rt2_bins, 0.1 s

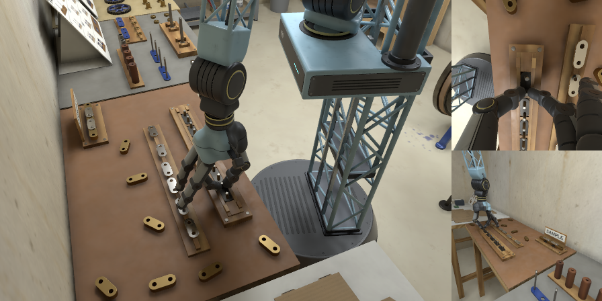R 381 378 47, -1 3 -100, 96 29 0, 2, tips 0 -14 175, 30 108 170, 0 11 177, -30 96 176. Camera 404 949 672, -4 -74 -67, -100 6 -1

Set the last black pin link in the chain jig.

0 128 127 127 130 126 128 255 128 128 128 128 128 128 128 128 128 128 128 128
